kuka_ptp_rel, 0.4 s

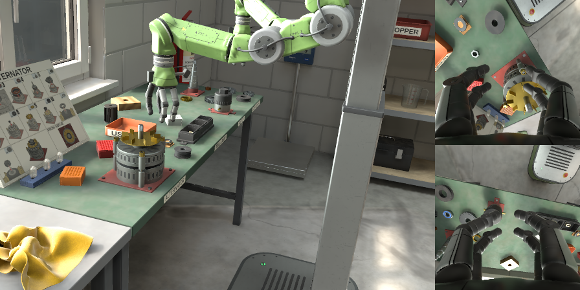R joints 34 -22 74 63 116 153 -22, 397 -413 241, 0 0 -100, -24 97 0, 23, tips 18 -19 146, 18 20 147, -18 19 146, -18 -19 147. L joints 0 -31 84 44 41 -120 1, 460 198 169, 0 1 -100, -77 64 0, 62, tips 18 39 147, 18 -39 147, -18 -38 146, -18 39 146. Torso joints 786. Base. Camera -118 1477 614, 27 -89 -36, -94 -32 8

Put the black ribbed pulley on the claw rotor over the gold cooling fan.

R: GRIP(23.3)
L: PTP_REL {A1 -9.38, A2 -0.59, A3 -7.10, A4 0.11, A5 -5.88, A6 11.04, A7 3.53}
L: GRIP(62.6)
